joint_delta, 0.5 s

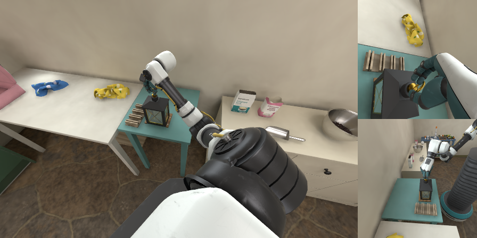R joints 28 29 104 29 -92 5, 532 -367 251, 0 0 -100, 100 2 0, 18, tips 15 30 124, 23 62 124, 7 62 124, -10 42 59, -21 40 53. Torso joints 442. Base. Head -47 51. Camera 44 -59 719, 43 -45 -78, -73 -69 0

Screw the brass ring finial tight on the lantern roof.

R508434496336475611502t500500501i500501501m499502501r500499507l501499507 B500500500
